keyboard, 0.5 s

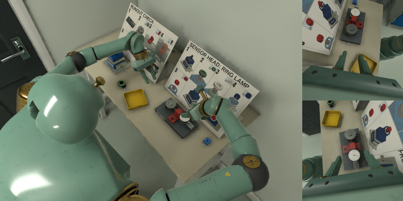R 179 835 542, -36 82 45, 77 -1 63, 69. L 0 834 731, 36 82 -45, -78 0 -63, 35. Base. Camera 1827, 0 81 58, 100 0 0

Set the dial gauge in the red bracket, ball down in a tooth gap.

R> d2 r16 s2
